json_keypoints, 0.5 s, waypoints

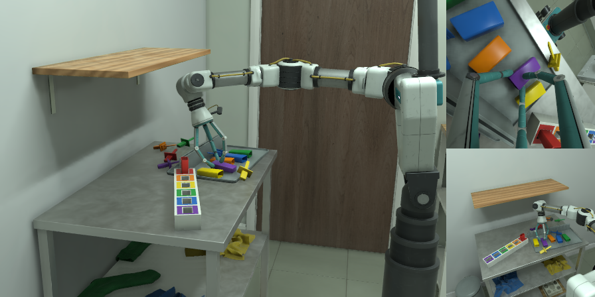R 663 -146 37, -40 11 -91, -19 96 20, 31, tips 0 -26 199, 9 6 195, -22 18 199. Base. Camera 292 1532 567, 20 -94 -27, -98 -21 1
{"arm": {"points": [710.3, -159.6, 145.8, 667.5, -170.6, 31.3, 657.6, -121.8, 41.7], "thumb": [0.0, -26.2, 198.6], "index": [9.5, 6.0, 195.4], "middle": [-21.7, 17.6, 199.1]}, "base": [0.0, 0.0, 0.000]}

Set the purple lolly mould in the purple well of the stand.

{"arm": {"points": [690.6, -154.4, 169.0, 646.2, -158.0, 56.1, 639.3, -123.7, 63.4], "thumb": [0.0, -13.9, 195.8], "index": [8.5, 4.8, 194.9], "middle": [-10.6, -0.3, 194.0]}, "base": [0.1, 0.1, 0.000]}
